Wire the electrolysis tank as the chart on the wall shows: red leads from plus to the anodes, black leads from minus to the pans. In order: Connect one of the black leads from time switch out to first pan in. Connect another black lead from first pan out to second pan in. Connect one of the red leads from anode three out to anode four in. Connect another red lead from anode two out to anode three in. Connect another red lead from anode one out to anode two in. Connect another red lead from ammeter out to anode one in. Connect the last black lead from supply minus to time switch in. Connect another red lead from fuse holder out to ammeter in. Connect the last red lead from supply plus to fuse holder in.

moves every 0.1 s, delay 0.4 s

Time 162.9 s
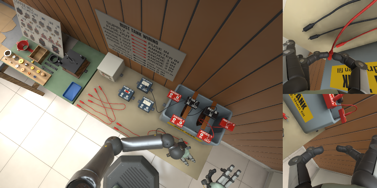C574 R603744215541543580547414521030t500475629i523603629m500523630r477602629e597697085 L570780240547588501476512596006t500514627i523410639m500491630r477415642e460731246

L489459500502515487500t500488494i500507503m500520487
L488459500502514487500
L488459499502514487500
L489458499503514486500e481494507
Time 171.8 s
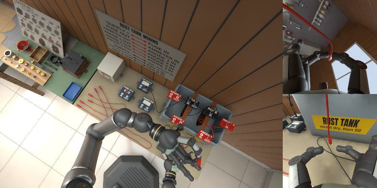C574 R550775241525542587597496474030t500475629i523603629m500523630r477602629e566735110 L545642237577466447504419558006t500514628i523423645m500491632r477415642e440722261

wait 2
R506503517498500498500t500501500
R512507533497500496500t500505500m500496500e500502532
R510505526497501497500m500495500
hold
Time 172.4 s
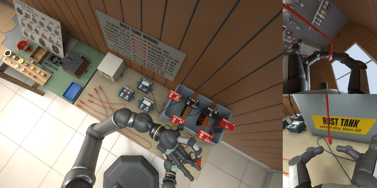C574 R550775241525542587597496474030t500475629i523603629m500523630r477602629e566735110 L545642238577466447504419558006t500514628i523423645m500491632r477415642e440722261

R500499499t500503500m500495500
Rt500502500m500495500
Rt500503500m500495500
Rt500503500m500495500
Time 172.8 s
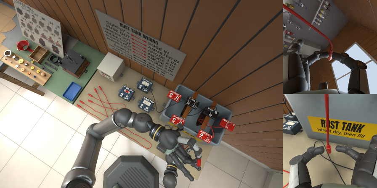C574 R554777251527544586596492474023t500479629i523603629m500520630r477602629e566736119 L545642238577466447504419558006t500514628i523423645m500491632r477415642e440722261

Rt500504500m500495500
Rt500504500m500495500
Rt500504500m500495500
Rt500500499m500499500
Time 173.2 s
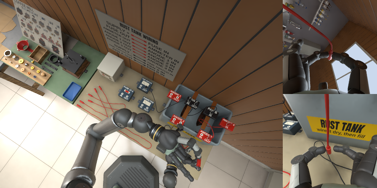C574 R554777250527544586596492474016t500481629i523603629m500515630r477602629e566736119 L545642237577466447504419558006t500514628i523423645m500491632r477415642e440722261

Rt500504497i500497503m500493496r500498502
Rt500508494i500494505m500486490r500494505
Rt500512493m500481487
Ri500494505m500483488r500494505 Lt500494496
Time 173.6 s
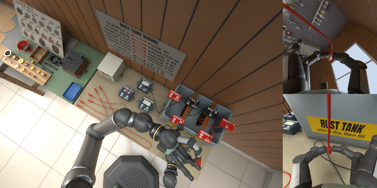C574 R554777250527544586596492474009t500484630i523603629m500511631r477602629e566736119 L545642238577466447504419558006t500514628i523423645m500491632r477415642e440722261

Rt500512494i500494505m500483490r500494505
Ri500494505r500493505
Ri500493505
Rm500482489r500495503
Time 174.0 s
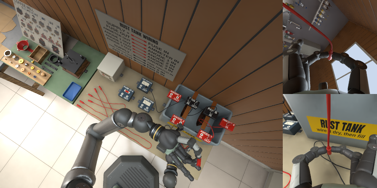C574 R554777250527544586596492474006t500485628i523598633m500509629r477597634e566736119 L545642238577466447504419558006t500514628i523423645m500491632r477415642e440722261

Rr500494504
Ri500496502r500494504
R499498498i500496503r500494503 L500499499
R496490497i500495503m500482488r500498501 L502498502498500502500
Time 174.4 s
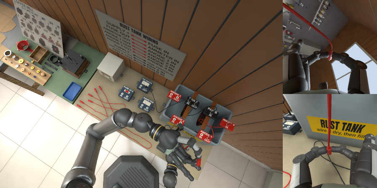C574 R554777250527544586596492474005t500486628i523591639m500509630r477590639e566736119 L545642238577466447504419558006t500514628i523423645m500490632r477415642e440722261

R493479495 L504498505495501505500
R492465497i500500499r500498501e505498500 L507497510492502508500
R492454501i500500499e507497506 L509497514490503511500
R494448507500501500500i500499501e504498514 L511496516488503513500
